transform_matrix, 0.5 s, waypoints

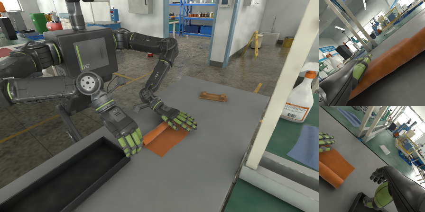R 569 -190 889, 0 0 -100, 99 12 0, 54, tips 15 12 124, 21 81 125, 4 81 125, -13 82 122, -28 84 109. L 577 64 770, 45 2 -89, -89 -4 -45, 28, tips 56 -104 74, 27 -140 101, 4 -153 102, -18 -145 98, -40 -122 85. Base. Camera 912 -425 1286, -56 63 -53, 76 66 -1
right matrix: -0.120 0.993 0.003 0.569 0.993 0.120 0.003 -0.190 0.003 0.004 -1.000 0.889; gripper: 0.054; thumb: 0.015 0.012 0.124; index: 0.021 0.081 0.125; middle: 0.004 0.081 0.125; ring: -0.013 0.082 0.122; little: -0.028 0.084 0.109
left matrix: 0.050 -0.890 0.453 0.577 -0.999 -0.044 0.023 0.064 0.000 -0.454 -0.891 0.770; gripper: 0.028; thumb: 0.056 -0.104 0.074; index: 0.027 -0.140 0.101; middle: 0.004 -0.153 0.102; ring: -0.018 -0.145 0.098; little: -0.040 -0.122 0.085
base: 0.000 0.000 0.000

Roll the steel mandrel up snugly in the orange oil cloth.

right matrix: -0.120 0.993 0.003 0.569 0.993 0.120 0.004 -0.190 0.003 0.003 -1.000 0.888; middle: 0.004 0.082 0.125
left matrix: 0.058 -0.889 0.453 0.634 -0.998 -0.048 0.034 0.067 -0.009 -0.455 -0.891 0.766; gripper: 0.029; thumb: 0.056 -0.103 0.075; index: 0.027 -0.143 0.097; little: -0.039 -0.122 0.085
